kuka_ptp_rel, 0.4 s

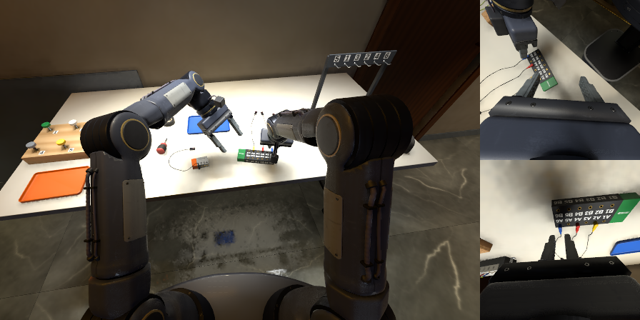R joints -32 43 -30 91 -19 26 32, 613 -150 63, 48 -7 -87, 14 99 0, 18. L joints -10 55 2 50 16 88 57, 571 16 133, -27 -55 -79, -74 64 -19, 80. Torso joints 422. Camera 52 -2 632, 65 -2 -76, -3 -100 0

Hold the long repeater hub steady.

R: PTP_REL {A1 0.15, A2 0.08, A3 0.08, A4 0.38, A5 -0.14, A6 -1.00, A7 0.11}
L: PTP_REL {A1 3.36, A2 5.83, A3 1.94, A4 -0.28, A5 8.36, A6 -6.67, A7 7.37}
